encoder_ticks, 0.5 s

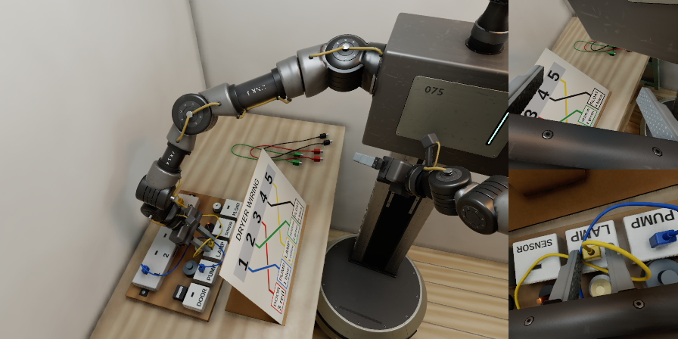R joints 68 60 -119 55 -44 53 -3, 402 -534 77, -8 61 -79, 99 12 0, 28. L joints 104 2 -118 132 0 -1 -138, 188 -127 388, -52 -69 -50, -40 72 -57, 110. Torso joints 933. Base. Camera 806 -136 1058, -57 -30 -77, -40 91 -6
2816,2736,690,2676,1545,2656,2008,28,3236,2066,711,3551,2046,2032,481,110,933,0,0,2048

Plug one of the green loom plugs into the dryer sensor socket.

2898,2754,633,2668,1484,2694,1965,37,3235,2066,710,3551,2046,2031,480,110,933,0,0,2048
